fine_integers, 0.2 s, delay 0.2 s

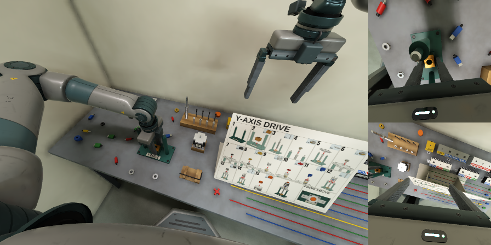R 498 -200 1129, 0 0 -100, 0 -100 0, 128. L 435 191 814, 0 0 -100, 99 -16 0, 41. Base. Head 9 50. Camera 132 11 1397, 63 10 -77, 15 -99 0
49785,-20022,112873,-31410,7,36,12800,43509,19140,81392,-23873,-20382,62,4059,0,0,0,1513,8721

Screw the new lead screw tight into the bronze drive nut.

49813,-20001,112864,-31419,8,23,12800,43494,19132,83422,-23840,-20461,30,4059,3,4,0,1513,8697
